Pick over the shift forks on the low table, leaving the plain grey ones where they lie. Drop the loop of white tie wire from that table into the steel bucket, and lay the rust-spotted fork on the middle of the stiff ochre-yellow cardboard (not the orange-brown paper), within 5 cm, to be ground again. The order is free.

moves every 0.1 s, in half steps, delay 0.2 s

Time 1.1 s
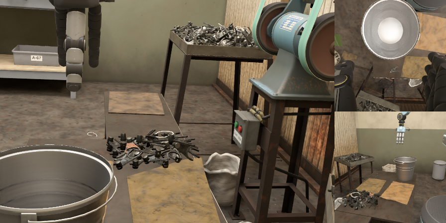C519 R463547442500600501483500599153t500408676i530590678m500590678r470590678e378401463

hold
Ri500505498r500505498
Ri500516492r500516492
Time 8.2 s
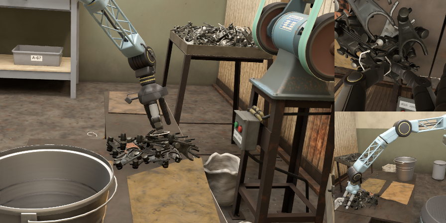C519 R503644626532591475505524597001t500487676i530620661m500511678r470620661e413505588

R499492497i500493505r500493505
R498484495t500511495i500492506r500492506
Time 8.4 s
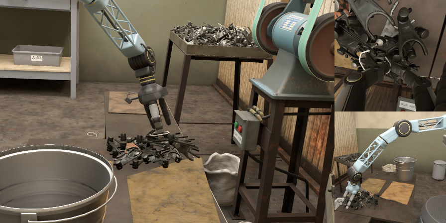C519 R503644626532591475505524597000t500487675i530618663m500509678r470618663e413505588

R497474492i500492505r500492505
R496470490i500492505r500492505e506456492
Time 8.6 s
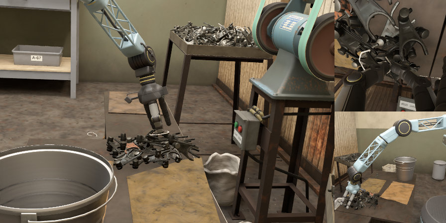C519 R503643625532591475505524597000t500488675i530613667m500509678r470613667e413503588

R497462488
R496456485i500493504r500493504
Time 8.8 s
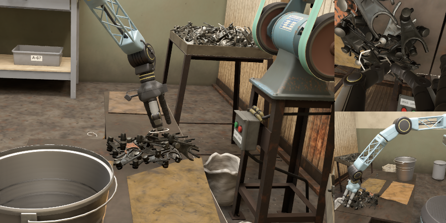C519 R503640624532591475505524597000t500488675i530608670m500510678r470608670e414498587

R494450484
R494450482i500495503r500495503
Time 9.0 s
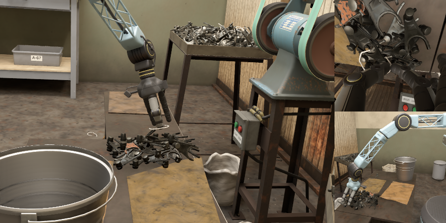C519 R502635623532591475505524597000t500488675i530605672m500510678r470605672e414492587

R498468488i500496502r500496502
R499490497
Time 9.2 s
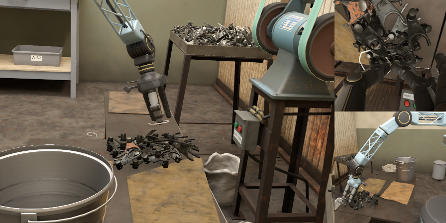C519 R502629621533591476505524597000t500488675i530601674m500510678r470601674e414485586

hold
Ri500498501r500498501
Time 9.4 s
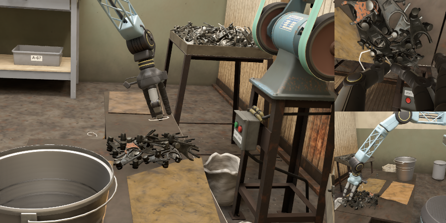C519 R502628620532591475505524597000t500488675i530599675m500510678r470599675e415484586

R498496495
R493486471
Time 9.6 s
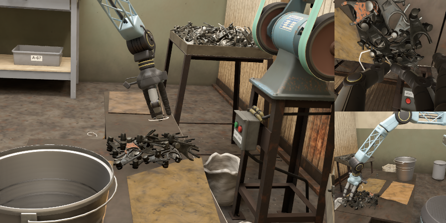C519 R502628620532591475505524597000t500488675i530598675m500510678r470598675e415484586

R485472444
R479460426502504501500
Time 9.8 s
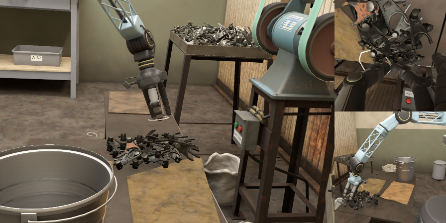C519 R501627618532591475505525597000t500488675i530597676m500510678r470597676e415481585

R476456418503506503500
R475452407502510505500
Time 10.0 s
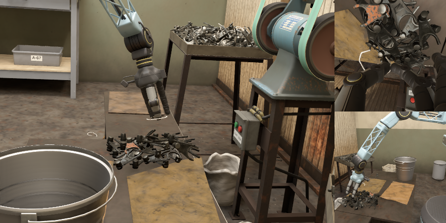C519 R499623610532591476506524597000t500488675i530597676m500510678r470597676e415472583

R472448397504514506500
R469444393506518507500
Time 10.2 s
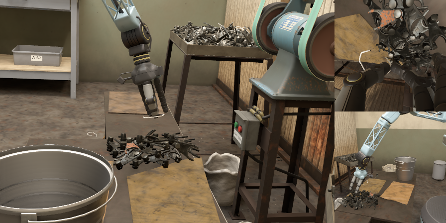C519 R495617598529592476510522597000t500488675i530597676m500510678r470597676e415463579

R469442389506520507500e509418423
R470444387506522507500
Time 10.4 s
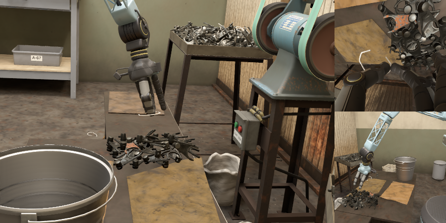C519 R492610586526594476516520597000t500488675i530597676m500510678r470597676e415453573

R470444387508524508500
R468446386509526510500
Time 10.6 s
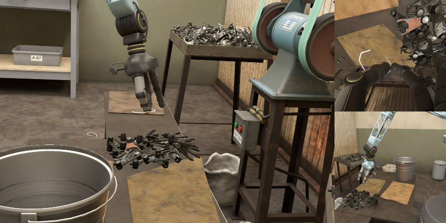C519 R489606577524594476521519596000t500488675i530597676m500510678r470597676e416444564

R469450384509526510500
R470456381509526510500
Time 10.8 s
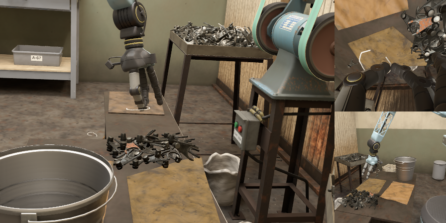C519 R486600565519596478530516594000t500488675i530597676m500510678r470597676e416436554

R468460382509526510500
R467466379509526510500
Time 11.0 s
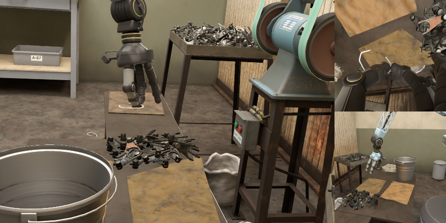C519 R483595552514597479538514591000t500488675i530597676m500510678r470597676e415430544

R468470377509524508500
R469474378509524508500
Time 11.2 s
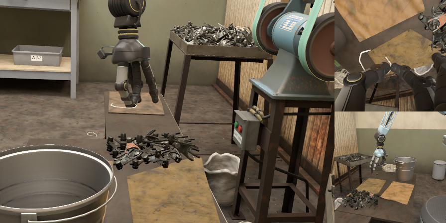C519 R479591539509598482546512588000t500488675i530597676m500510678r470597676e415425532

R468478377508524508500
R466484377508524508500
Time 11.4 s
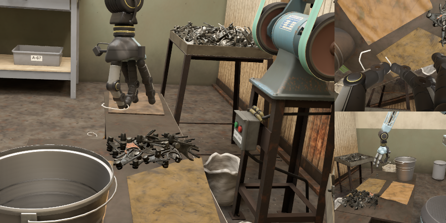C519 R475588526505599484553511584000t500488675i530597676m500510678r470597676e414421521

R466490377508522508500
R467494375508520508500
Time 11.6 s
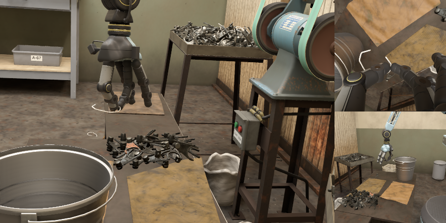C519 R472586512501599487560510579000t500488675i530597676m500510678r470597676e412419510

R466500377506518507500
R466504377506514507500
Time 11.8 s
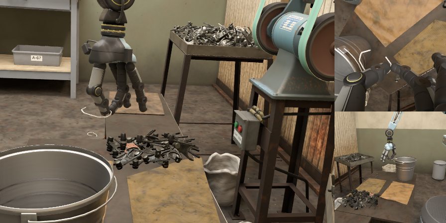C519 R468586499498599490566509575000t500488675i530597676m500510678r470597676e410418499

R465506378505512504500e476506403
R468508386503508503500
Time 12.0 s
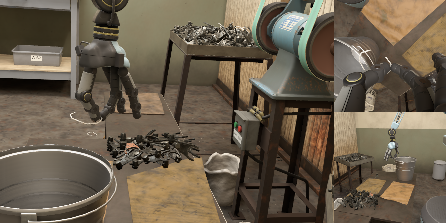C519 R464586485495600492570509571000t500488675i530597676m500510678r470597676e408418488

R469508395
R473506406
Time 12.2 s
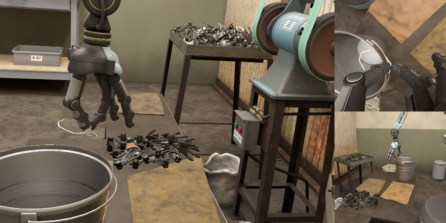C519 R460587470493600494572509569000t500488675i530597676m500510678r470597676e405419478

R476504414
R479504426
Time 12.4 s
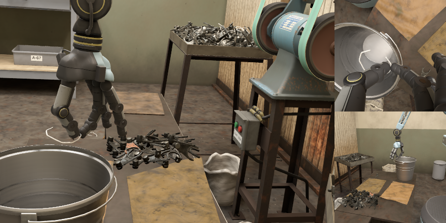C519 R458588462493600494572509569000t500488675i530597676m500510678r470597676e403419472

R483504438
R489502465
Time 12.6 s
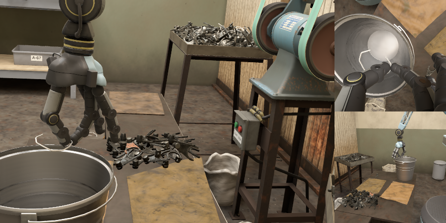C519 R456588454493600494572509569000t500488675i530597676m500510678r470597676e401420467

R496502490498500499500
hold
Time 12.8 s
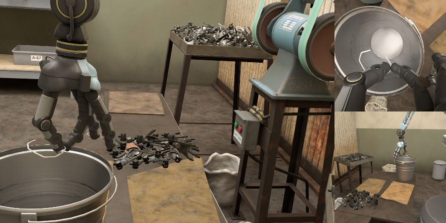C519 R454588449493600494572509569000t500488675i530597676m500510678r470597676e400420464

R500500500
hold
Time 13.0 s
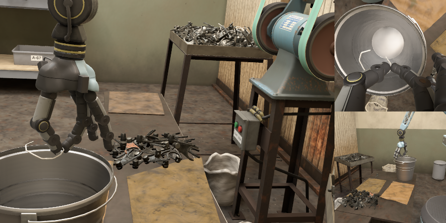C519 R454589449494600493572509569000t500488675i530597676m500510678r470597676e400420464

hold
Rt500505498m500491496
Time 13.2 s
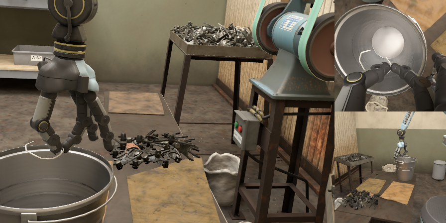C519 R454589449494600493572509569000t500488675i530597676m500510678r470597676e400420464

Rt500499500m500499500
Rm500501500
hold
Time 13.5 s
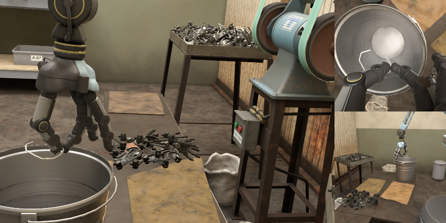C519 R454589449494600493572509569000t500487675i530597676m500510678r470597676e400420465

Rt500499500m500501500
hold
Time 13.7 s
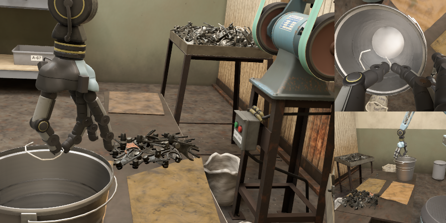C519 R454589449494600493572509569002t500486675i530597676m500511678r470597676e400420465

Rt500495500i500502499m500505500r500502499
Rt500495500i500514492m500506500r500514492
